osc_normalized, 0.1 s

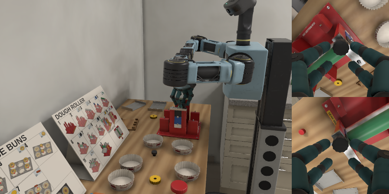R 327 -90 183, 0 0 -100, 50 87 0, 30, tips 19 -23 131, 19 23 131, -19 22 131, -19 -22 131. L 321 79 183, 0 0 -100, 67 75 0, 30, tips 19 23 131, 19 -23 131, -19 -22 131, -19 22 131. Base. Camera 159 1257 612, 27 -91 -32, -96 -28 -2

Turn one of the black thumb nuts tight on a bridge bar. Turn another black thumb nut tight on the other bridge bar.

[0.004, 0.028, 0.000, 0.000, 0.001, 0.347, 0.46, 0.000, 0.000, 0.000, 0.000, 0.000, 0.000, 0.000, 0.000, 0.000, 0.000, 0.000, 0.000, 0.006, 0.024, 0.000, 0.000, 0.001, 0.333, 0.46, 0.000, 0.000, 0.000, 0.000, 0.000, 0.000, 0.000, 0.000, 0.000, 0.000, 0.000, 0.000, 0.000, 0.000, 0.000]
